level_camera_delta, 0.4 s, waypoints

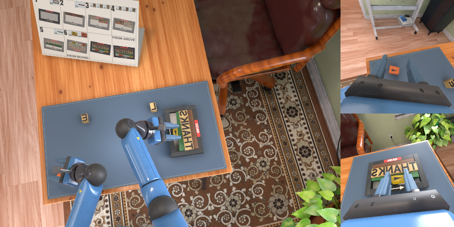R 26 1391 390, 78 61 12, 15 0 -99, 35. L -411 1361 240, -77 61 19, 23 0 97, 54. Base. Camera 2211, 0 95 32, 100 0 0

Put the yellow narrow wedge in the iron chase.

R500514500500499501496 L500500500 B500500499
